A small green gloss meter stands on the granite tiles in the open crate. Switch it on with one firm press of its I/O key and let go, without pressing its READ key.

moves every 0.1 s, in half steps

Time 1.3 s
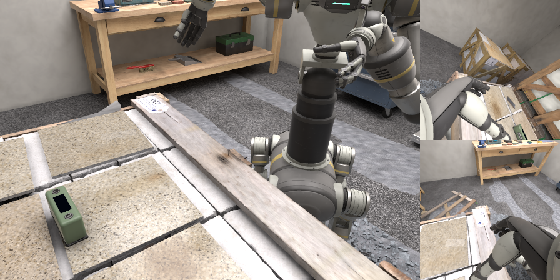C532 R479562488447579470506538592081t513490603i518589604m503590605r489590602l476588586e486485545 L569560430405517474469469590081t513510603i518411604m503411605r489410602l476412586e655605464

hold
R499506498 L496504500e437546570
R499518498502500499500e492524495 L498528492504500500500e408576607
R497536499e492542495 L498562485510500497500e443572569
R500546493503500501500e496548493 L497588476512500497500e488562523
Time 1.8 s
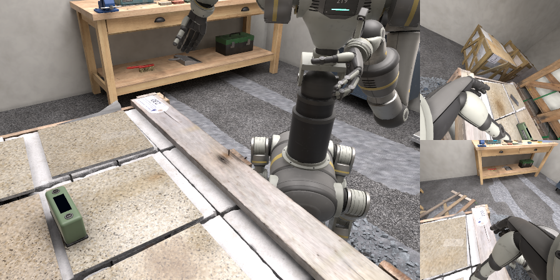C532 R479566488447580471506538592081t513490603i518589604m503590605r489590602l476588586e485490544 L568566428405519475469466589081t513510603i518411604m503411605r489410602l476412586e643616479

R502552492503500501500e498546489 L498608473517498497500e507562515
R499554494504500500500e500540484 L497604479517498497500e508558514
R495554491506500499500e498536469 L495588487512500497500e502552508
R497558483511500498500e494536455 L496582486512500497500e500550504
R497566479514500496500e487540440 L498590485515500498500e501550506
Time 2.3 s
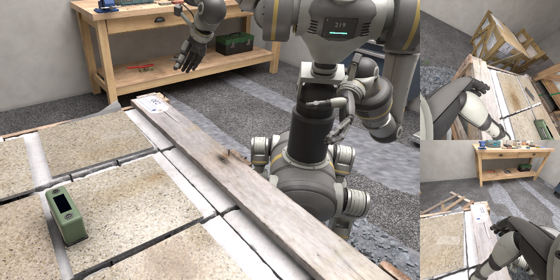C532 R479583484448582477506530595081t513490603i518589604m503590605r489590602l476588586e484502536 L567596422406526478468453582081t513510603i518411604m503411605r489410602l476412586e644632482

R496566481514500496500e487540440 L497586488515500498500e499550505
R497562483514500496500e490540441 L497584490514500496500e498548504
R497562483515500498500e489540439 L499582491514500496500e499548505
R496564481515500498500e488544437 L500586493517500497500e500548507
R498554485512500497500e496536451 L500572496513500499500e496546500
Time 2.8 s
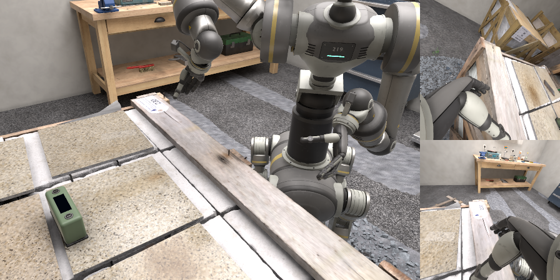C532 R478601480450586489507516598081t513490603i518589604m503590605r489590602l476588586e481513519 L567620420407532482466442574081t513510603i518411604m503411605r489410602l476412586e644645484

R499532491508500498500e505522474 L499544498508500498500e492536495
L500514500e492516495
R499500503
hold
hold
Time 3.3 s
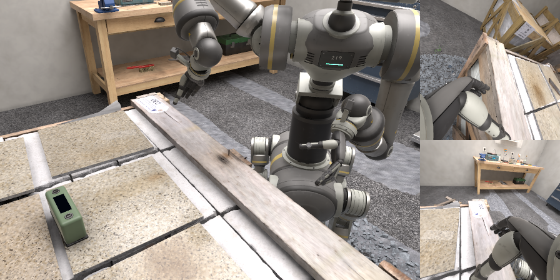C532 R478603480451587491507514599081t513490603i518589604m503590605r489590602l476588586e481516516 L567623420407533483466442574081t513510603i518411604m503411605r489410602l476412586e643650483

hold
R500500500t502501500i500501500
Rt523515502i501505498m500505499r500502500
Rt545540494i502519490m500516497r499509496l499503498
Rt547564477i504527482m500526491r498520490l496506496
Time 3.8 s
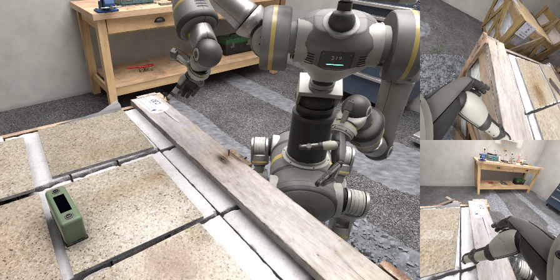C532 R478604479451587491507514599075t548513603i519601599m503601604r489596600l476589585e481516516 L567623420407533483466441573081t513510603i518411604m503411605r489410602l476412586e643650483

Rt521575462i504523482m500531483r497522487l492511491
Rt491562465m500522485r497522484l492512488
Ri501504495l494508492
Rt490512492i499499501l497505494
Rt495499502i495485513m500488509r499498502l499502497
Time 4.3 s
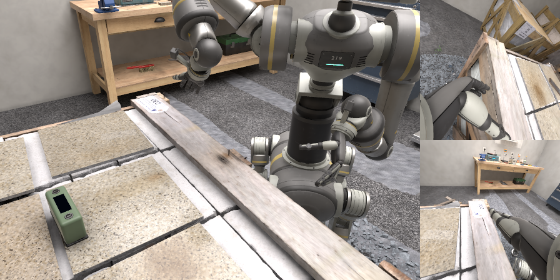C532 R478604479451587491507514599025t551585563i522618584m503627587r486621583l467601575e481516516 L567623420407533483466441573081t513510603i518411604m503411605r489410602l476412586e643650483

Rt495486509i492459523m500452518r501468518l501489508
Rt487474511i493436519m501420498r504428508l506456512
Rt478465504i497443508m502427469r506420473l512436489
Rt476466496i500461498m502459458r505448456l512448466
Ri501482496r502483468l510478463
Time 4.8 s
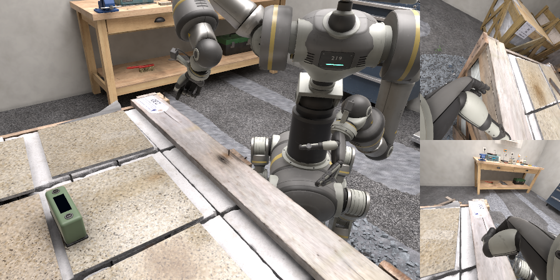C532 R478604479451587491507514599000t526546571i514545606m505538568r491534563l480533562e481516516 L567623420407533483466441573081t513510603i518411604m503411605r489410602l476412586e643650483

Rt490489496
Rt496496499i500498500r500500495
Rt497497499i500497499l500500498
R498502492496502500500i500498500
R489504478488508503500i500499500
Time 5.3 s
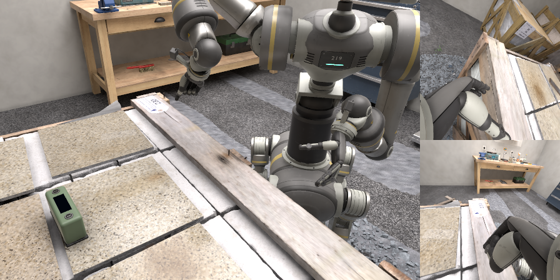C532 R477604478450586489508517598000t518537568i515539604m505537563r492534556l481532550e481516516 L567623420407533483466441573081t513510603i518411604m503411605r489410602l476412586e643650483

R482504462476514507500e485522507
R474506445466520509500i500501500e477536512
R467504429456526508500e473546514
R460500414447534509500e469554511
R456496403439542507500e467564511
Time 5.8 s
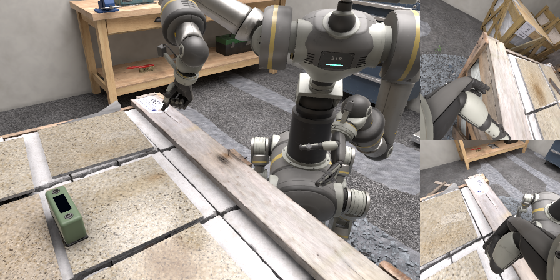C532 R468604459439574472528554579000t518537568i515538604m505537563r492534556l481533550e475526518 L567623420407533483466441573081t513510603i518411604m503411605r489410602l476412586e643650483

R449492395432550503500i500501501e466574509
R441484391427558499500e465584504
R436478389423564493500e468590498
R432474391420570487500i499501500e472596489
R430472395421574477500e476602479
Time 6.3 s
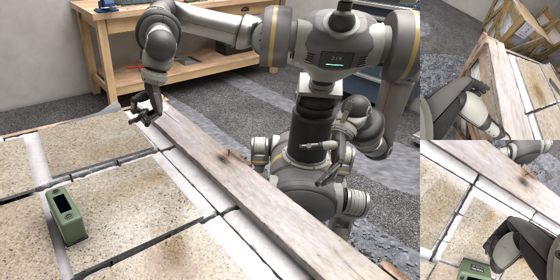C532 R453599432424557467557582510000t518537568i515539604m505537563r492534556l481533550e466550518 L567623420407533483466441573081t513510603i518411604m503411605r489410602l476412586e643650483

R428474399423578469500
R428478408423578462500
R431488413428578454500e497590453
R434494418432574450500e504588444
R441504421439570446500
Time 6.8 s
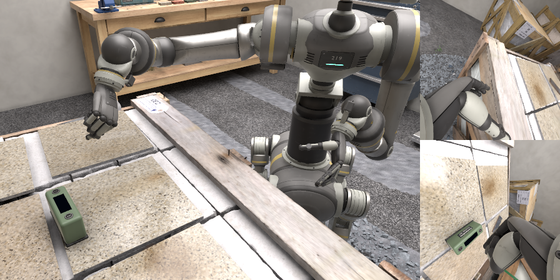C532 R434595408430569481553533422000t518537568i515540604m505537563r492534556l481533550e464577506 L567623420407533483466441573081t513510603i518411604m503411605r489410602l476412586e643650483

R450514428444566442500
R461522430451560441500
R470530434457552444500e525562433
R479534438464546447500
R490536441470540450500
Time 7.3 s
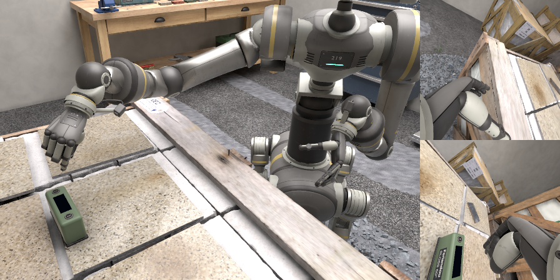C532 R425604388467591475500474403000t518537568i515540604m505537563r492534556l481533550e470595487 L566623420407533483466441573081t513510603i518411604m503411605r489410602l476412586e643650483

R496532446474534457500
R501530455480526463500
R504526465485520472500
R505518474490514480500
R504510484493508488500e512514481
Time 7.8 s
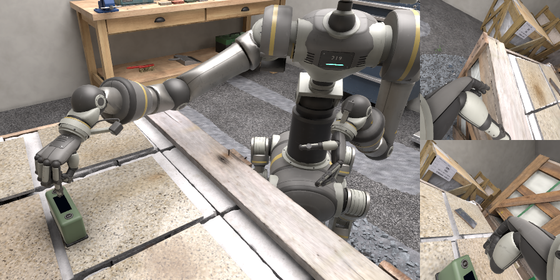C532 R426610378487593467473465411000t518537568i515540604m505537563r492534556l481533550e475600477 L567623420407533483466441573081t513510603i518411604m503411605r489410602l476412586e643650483

R500504493497504495500
hold
R501498502
hold
hold
